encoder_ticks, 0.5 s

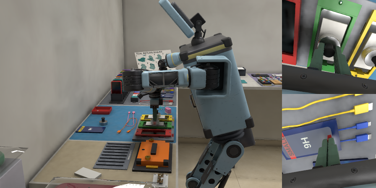R joints 96 89 -103 54 -75 69 -127, 294 -781 889, 1 0 -100, -100 -1 -1, 1. L joints 108 13 -105 121 -98 77 -68, 298 4 919, 0 0 -100, 4 -100 0, 21. Torso joints 470. Base. Camera 170 1534 1486, 13 -95 -27, -99 -13 -2
3142,3056,880,2668,1196,2838,598,1,3273,2192,853,3427,930,2924,1272,21,470,0,0,2048

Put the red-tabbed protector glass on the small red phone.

3148,3060,887,2673,1187,2847,602,3,3273,2192,852,3427,929,2924,1272,18,470,0,0,2048
